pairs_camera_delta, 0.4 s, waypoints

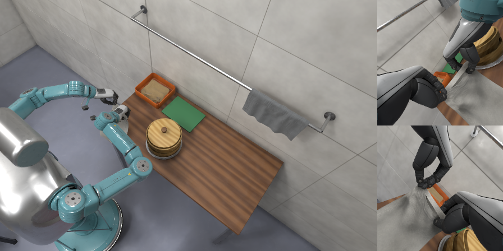R -347 -45 1409, 3 35 94, 47 -83 29, 0, tips 16 44 122, 21 56 125, 5 53 123. L -412 -122 1417, 12 43 90, -91 42 -8, 0, tips 16 -44 122, 21 -52 124, 4 -53 125. Base. Camera 1372, 6 -50 -87

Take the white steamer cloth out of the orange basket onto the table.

R: position x=+37 y=-7 z=+95 rotation rx=+6.3 ry=+2.8 rz=-1.2 thumb thumb_x=+2 thumb_y=+11 thumb_z=-5 index index_x=+0 index_y=-11 index_z=-5 middle middle_x=+0 middle_y=-3 middle_z=-1 | L: position x=+44 y=-10 z=+112 rotation rx=+2.9 ry=+5.6 rz=-3.3 thumb thumb_x=+2 thumb_y=-11 thumb_z=-5 index index_x=-1 index_y=+8 index_z=-3 middle middle_x=+1 middle_y=+5 middle_z=-2
